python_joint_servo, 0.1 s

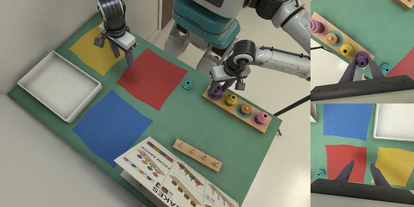R joints 98 27 -89 92 -83 95 -115, 476 -105 915, 0 0 -100, 0 -100 0, 64. L joints 81 74 -82 139 88 -92 115, 298 269 844, 0 0 -100, 77 -64 0, 47. Torso joints 284. Base. Camera 749 289 1590, -28 -23 -93, -64 77 0
right.servo_j([1.713, 0.478, -1.557, 1.606, -1.444, 1.649, -2.008])
right.gripper.move(0.064)
left.servo_j([1.420, 1.289, -1.433, 2.432, 1.538, -1.598, 2.013])
left.gripper.move(0.047)
torso.move(0.284)
base.move(0.000, 0.000, 0.000)

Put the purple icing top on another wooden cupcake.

left.servo_j([1.409, 1.286, -1.439, 2.432, 1.524, -1.590, 2.017])
left.gripper.move(0.039)
